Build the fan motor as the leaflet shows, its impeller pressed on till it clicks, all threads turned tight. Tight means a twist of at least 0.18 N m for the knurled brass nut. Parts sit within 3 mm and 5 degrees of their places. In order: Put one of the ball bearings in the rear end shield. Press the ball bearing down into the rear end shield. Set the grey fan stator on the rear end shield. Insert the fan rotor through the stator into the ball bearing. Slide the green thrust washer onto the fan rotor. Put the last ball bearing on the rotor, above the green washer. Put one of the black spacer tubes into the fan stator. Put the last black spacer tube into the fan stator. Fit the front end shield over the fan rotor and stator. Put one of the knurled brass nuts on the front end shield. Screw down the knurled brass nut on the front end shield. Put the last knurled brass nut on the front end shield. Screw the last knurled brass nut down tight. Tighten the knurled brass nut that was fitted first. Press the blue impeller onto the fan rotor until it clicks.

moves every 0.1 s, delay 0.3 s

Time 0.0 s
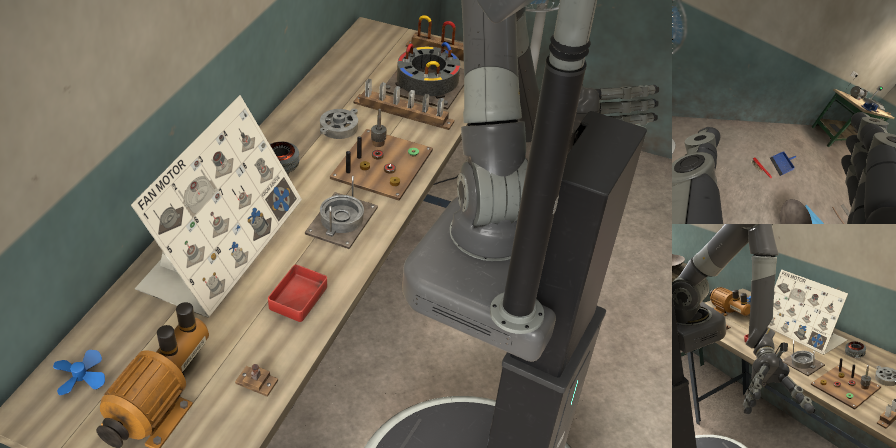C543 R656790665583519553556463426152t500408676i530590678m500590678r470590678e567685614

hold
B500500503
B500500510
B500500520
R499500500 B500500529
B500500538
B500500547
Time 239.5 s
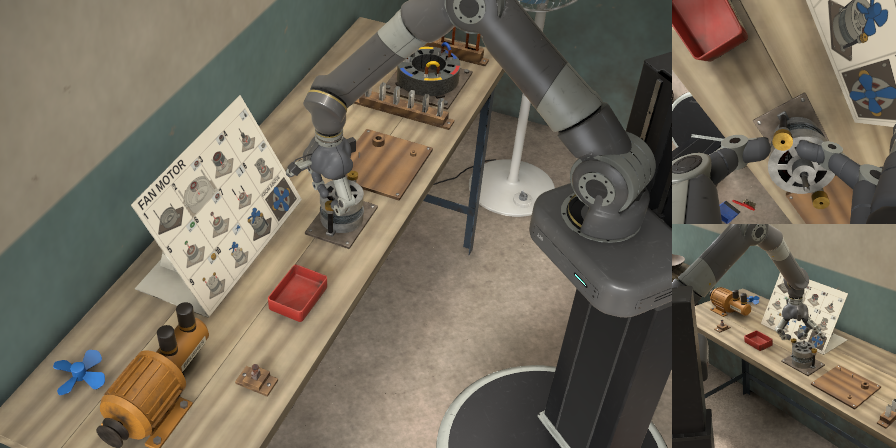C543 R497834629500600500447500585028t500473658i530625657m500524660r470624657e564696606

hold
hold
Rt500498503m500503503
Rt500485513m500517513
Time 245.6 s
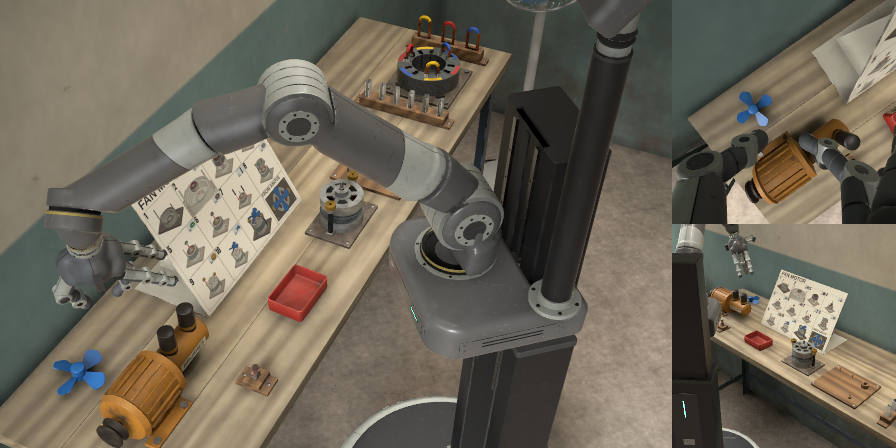C543 R390802529493596525590496543038t500468676i530625656m500529678r470625657e482690520

hold
hold
hold
hold
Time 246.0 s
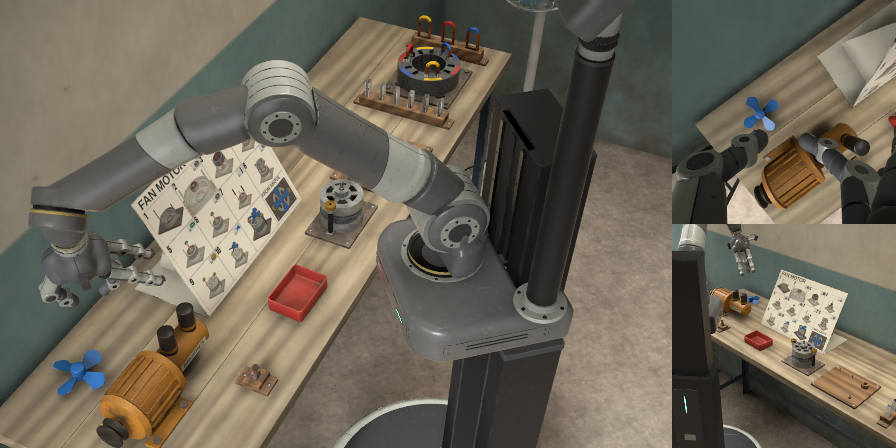C543 R388802529492596525591496542038t500468676i530625656m500529678r470625657e481690519

R500501500
R495508500
R490517499
R483529498
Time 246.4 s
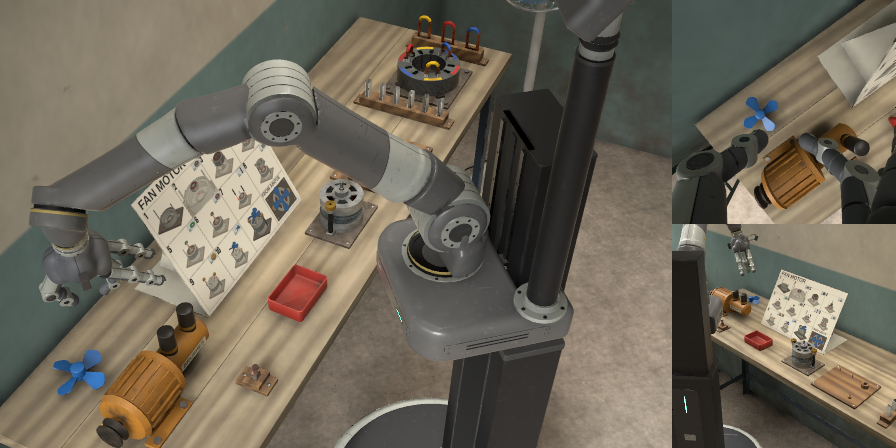C543 R388802529492596525591496542038t500468676i530625656m500529678r470625657e480690519

R478539497
R476546497
R477549497
R484549499
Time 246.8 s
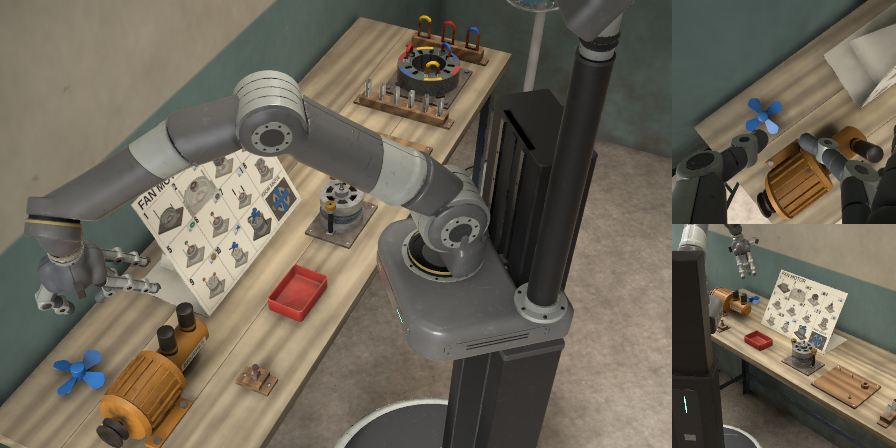C543 R382811529493596525591496542038t500468676i530625656m500529678r470625657e472700518

R490546500e483532501
R495537500e489523502
R498525500
R500512499
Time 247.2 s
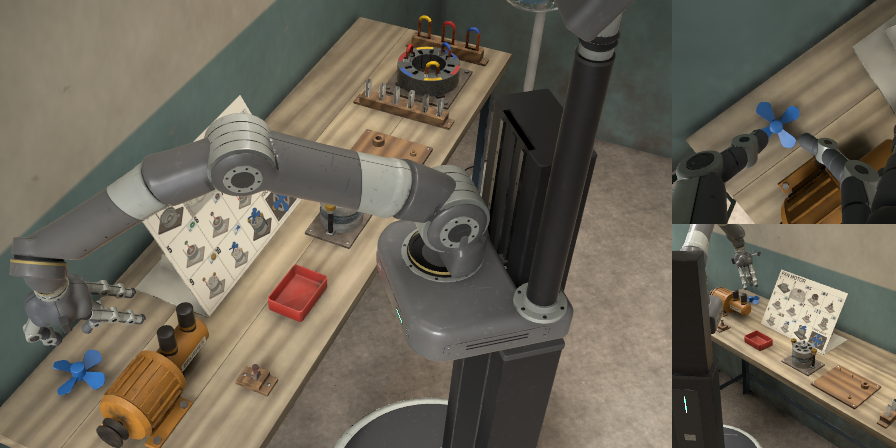C543 R374830528493596526591495542038t500468676i530625656m500529678r470625657e464714517

hold
hold
hold
R500508499500501500500
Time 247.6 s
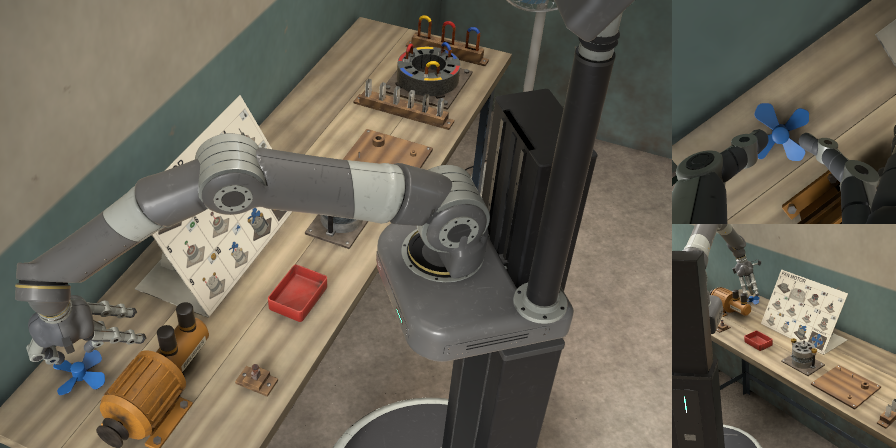C543 R373842528493596525591496542038t500468676i530625656m500529678r470625657e461722517

R500516498
R500520498500501500500
R500519499
R500516500
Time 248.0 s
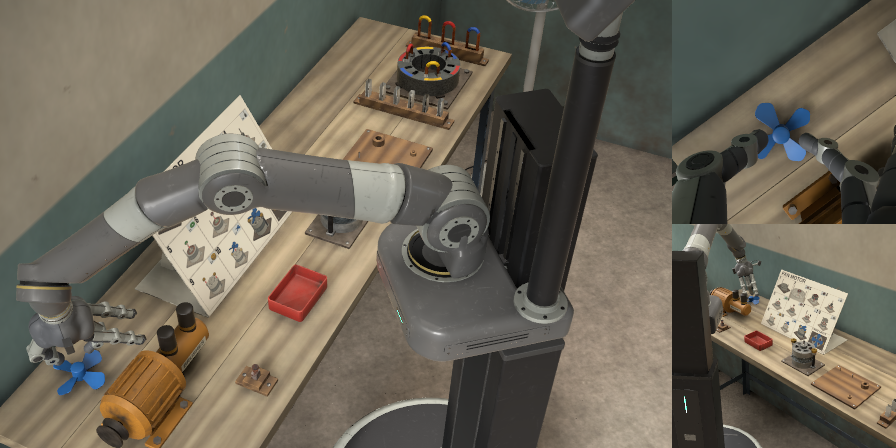C543 R373844527493596525591496541038t500468676i530625656m500529678r470625657e460724516

R500513500
hold
R500502500
hold
